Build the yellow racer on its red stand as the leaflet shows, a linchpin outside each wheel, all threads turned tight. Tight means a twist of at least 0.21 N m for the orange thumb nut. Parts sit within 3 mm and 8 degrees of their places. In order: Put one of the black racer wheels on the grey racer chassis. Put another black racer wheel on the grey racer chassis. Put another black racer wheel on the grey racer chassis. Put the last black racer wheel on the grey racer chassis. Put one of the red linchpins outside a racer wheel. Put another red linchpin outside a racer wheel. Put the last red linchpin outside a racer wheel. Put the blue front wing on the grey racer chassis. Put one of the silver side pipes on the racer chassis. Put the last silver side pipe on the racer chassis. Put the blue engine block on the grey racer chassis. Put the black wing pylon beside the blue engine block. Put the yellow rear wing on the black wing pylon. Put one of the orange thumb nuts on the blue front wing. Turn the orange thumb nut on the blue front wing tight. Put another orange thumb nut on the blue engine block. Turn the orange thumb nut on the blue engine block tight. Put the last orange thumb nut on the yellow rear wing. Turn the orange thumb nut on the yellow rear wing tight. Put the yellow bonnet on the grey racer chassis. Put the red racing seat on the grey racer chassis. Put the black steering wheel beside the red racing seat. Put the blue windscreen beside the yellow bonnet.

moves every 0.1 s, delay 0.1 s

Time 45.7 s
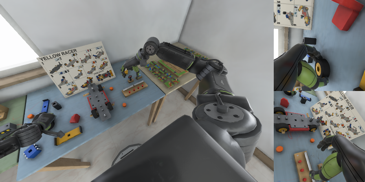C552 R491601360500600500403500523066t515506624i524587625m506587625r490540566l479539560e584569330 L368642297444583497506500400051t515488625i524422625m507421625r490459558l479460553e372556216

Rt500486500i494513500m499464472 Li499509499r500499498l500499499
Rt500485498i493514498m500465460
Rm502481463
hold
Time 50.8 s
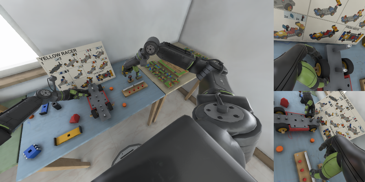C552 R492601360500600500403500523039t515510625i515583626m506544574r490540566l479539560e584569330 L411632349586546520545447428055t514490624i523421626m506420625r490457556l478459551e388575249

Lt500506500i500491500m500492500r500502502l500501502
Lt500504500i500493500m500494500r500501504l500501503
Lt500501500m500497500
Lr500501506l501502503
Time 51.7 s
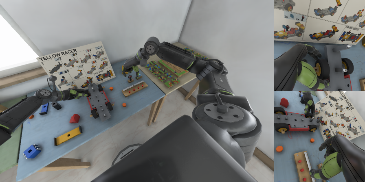C552 R492601360500600500403500523039t515510625i515583626m506544574r490540566l479539560e584569330 L411632349586546520545447428066t514494624i523413625m506413625r490460566l479461558e388575249

R499504499t500504500i500495500r500500499 L494495494
R498512499t500500499i500499500 L485490488
R497517498t500504500i500496500 L476483480503506503500e488491485
R497517498t500504500i500495500 L471478472507514509500e485488481
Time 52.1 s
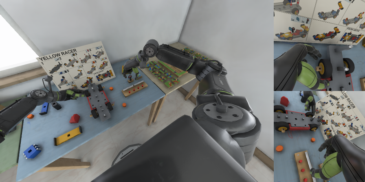C552 R491606360500600500403500523035t515512624i515580626m506544574r490540566l479539560e584571329 L405628344586548517543449426066t514494624i523413625m506413625r490460566l479461559e385572244

R498517498 L469475464510522515500
R498517498500500499500t500504500i500494500 L470473459513529519500
R498517499t500504500 L471472457515533521500
R498517499t500506500i500494500 L471471457515534522500
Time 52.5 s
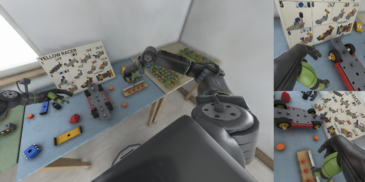C552 R490614360501600500403501523026t515517625i515573626m506544574r490540566l479539560e583574329 L391618327572569496519475405066t514494624i523413625m506413625r490460566l479461559e378567233

R497517498 L472472456515535522500e490483478
R497517499t500505500i500495500 L473473455515535522500
R498518499t500505500 L473472454515534522500
R499517499t500505500 L473473454515534523500
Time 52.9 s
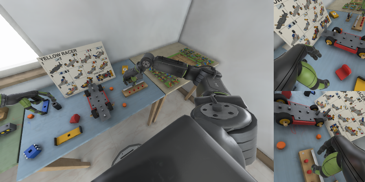C552 R489623360502600500403502523017t515523625i515567626m506544574r490540566l479539560e582577328 L377607307539591487472498404066t514494624i523413625m506413625r490460566l479461559e374560220

R499510499t500504499i500495499 L474475454515534522500
R500503499t500502500i500499500 L475478456514533521500
L481489465510526517500
L488502476506517511500
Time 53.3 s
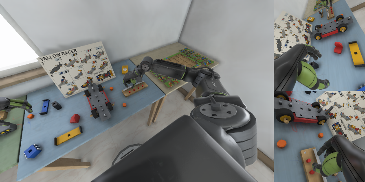C552 R488626360501600500403501523013t516527624i515565626m506544574r490540566l479539560e582578328 L365599290504600497432501427066t514494624i523413625m506413625r490460566l479461559e372557207

L494506488503509505500
L498502496501503502500
hold
hold
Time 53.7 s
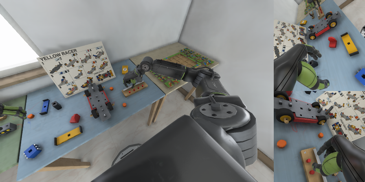C552 R488626360501600500403502523013t516527625i515566626m506544574r490540566l479539560e582578328 L363601287499600500426500433066t514494624i523413625m506413625r490460566l479461559e372557205

hold
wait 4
R500509499
R500519498 L502499499
R500523497
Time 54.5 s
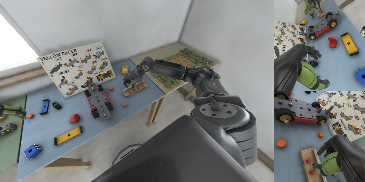C552 R488629360501600500403501523013t516527625i515566626m506544574r490540566l479539560e582580328 L363601287499600500426500433066t514494624i523413625m506413625r490460566l479461559e372557205

R500521498501500501500
R500518499
R500514500
R501507500
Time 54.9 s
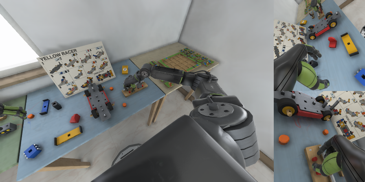C552 R488638359501600500403501523013t516527625i515566626m506544574r490540566l479539560e581583327 L363601286499600500426500432066t514494624i523413625m506413625r490460566l479461559e372557204

R501501499 L500499500
R501499499 Le500498501
Rt499505500i500494500
hold
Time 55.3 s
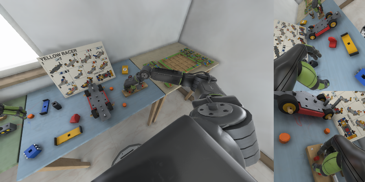C552 R488639359501600501403501523013t516527625i515566626m506544574r490540566l479539560e581583327 L363601287499600500426500433066t514494624i523413625m506413625r490460566l479461559e372557205

Rt500505500i501493500
Rt500505500i501493500
Rt500505500i501493500
Rt500501499i500497499
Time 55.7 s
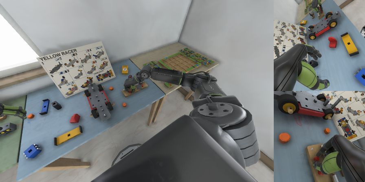C552 R488639359501600501403501523003t515533625i516559627m506544574r490540566l479539560e581583327 L363601287499600500426500433066t514494624i523413625m506413625r490460566l479461559e372557205

Rt501505498i501493497m500500499l500500499
Rt501508497i501490496m500500497r500500497l500500497
hold
Rm500500497r500500497l501500497
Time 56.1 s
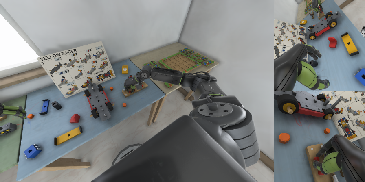C552 R488639359501600501403501523002t515534624i516558626m506544572r490540564l479539558e581583326 L363601287499600500426500433066t514494624i523413625m506413625r490460566l479461559e372557205

Rm500500497r500500497
Rm500500497r500500497l500501498
Rm500500497r500500497l500500498
R501498500 Lt501496500i500503500m500503500
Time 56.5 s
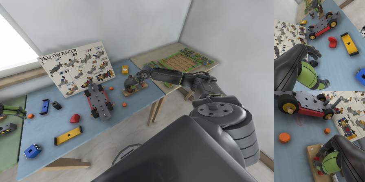C552 R488639359501600501403501523002t515534624i516558626m506544569r491540560l479540555e581583326 L363601287499600500426500433066t514494624i523413625m506413625r490460566l479461559e372557205

R501494500m500500497r500501498l500501498 Lt501491500i500504500m500504499r500500499l500499500
R501490499 Lt500496500m500504500
R501487499 Li500501500m500501500l500500501
R499484498t500507498m500501498r499501499 Lt500490499i500506499m500506499r500500499l500500499
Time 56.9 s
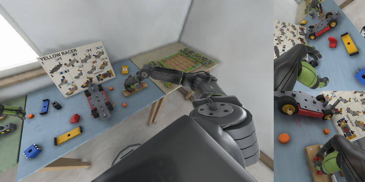C552 R488637359501600501403501523002t515534624i516557626m507544566r491541558l479541553e582582327 L363601287499600500426500433057t515488624i523416625m506417625r490460566l479461559e372557205

R493478493500503499500e496492506 Lt500496500i500505500m500505500r500500501l500500501
R485474485501506499500 L501499499t500497500i500505500m500505500r500500501
R473476474501510498500 Lt500496500i500503500r500499500l501500500
R464481465501514498500 Lt501488498i500506499m500505499r500500497l501500497
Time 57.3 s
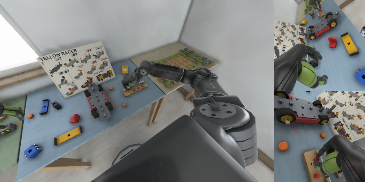C552 R483627355502600502405502530003t515534624i516557626m507545564r490541558l479541552e577581330 L363601287499600500426500433046t515483624i523422625m506422625r490460566l478461560e372557204

R458484462502516498500 Lt500498500i500502500m500502500r500500499l501500500
R456485460503517497500 Lt500505501i500499501m500499501r500500501l500500501
R456485460503518497500 Lm500498501
R456485460503519498500 Lt500504500
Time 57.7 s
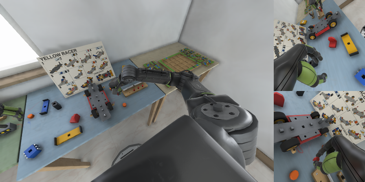C552 R464620338507600504415504553003t515534624i516557626m507545564r490541558l479541552e552588334 L363601287499600500426500433042t515481624i523424626m506424625r490460566l479461559e372557205

R456486460502518498500
R457488461502517498500e422500488
R459490463502517497500e427489486
R462494465502516497500e435478486
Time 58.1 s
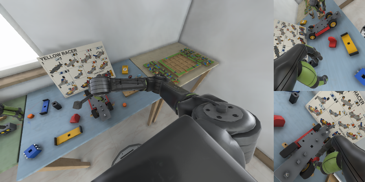C552 R445614321511599505433504574003t515534624i516557626m507545564r490541558l479541552e519588330 L363601287499600500426500432045t515483624i523423626m506423625r490460566l479461559e372557205

R468503470502513498500e449477486
R476513477502511499500e463482487
R488522488e481487494
R497525496500502500500e496496499
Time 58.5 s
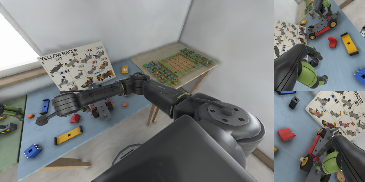C552 R432618309515599506448503586003t515534624i516557626m507545564r490541558l479541552e503580325 L363601287499600500426500432045t515483624i523423626m506423625r490460566l479461559e373557205

R502516500
R502505500
hold
hold
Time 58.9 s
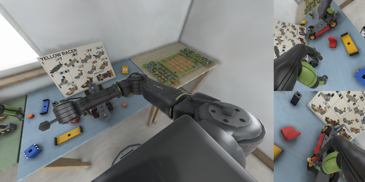C552 R431624309515599506449503586003t515534624i516557626m507545564r490541558l479541552e503580325 L363601287499600500426500433045t515483624i523423626m506423625r490460566l479461559e372557205

R500500499496500501500
R499501499494500501500
R499501500496500500500
hold
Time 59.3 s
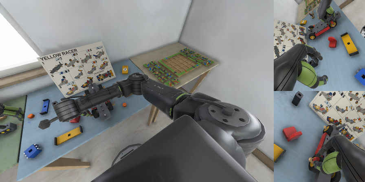C552 R431624308515599500449507586003t515534624i516557626m507545564r490541558l479541552e504581325 L363601287499600500426500433045t515483624i523423626m506423625r490460566l479461559e373557205

hold
hold
R502500501
R503501502
